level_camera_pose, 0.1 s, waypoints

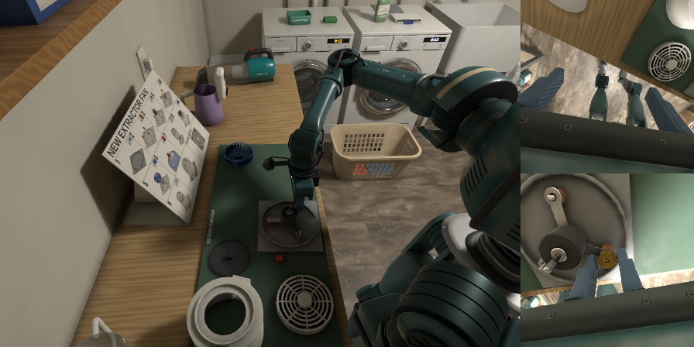R 95 656 553, 0 100 0, -5 0 100, 28. L 138 448 91, 0 100 0, -25 0 97, 110. Base. Camera 709, -1 70 71, 100 2 0
R524664388500600500495500600028 L535612273500600500475500597110 B500500500

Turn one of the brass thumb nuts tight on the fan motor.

R524664388500600500431500572028 L534612273
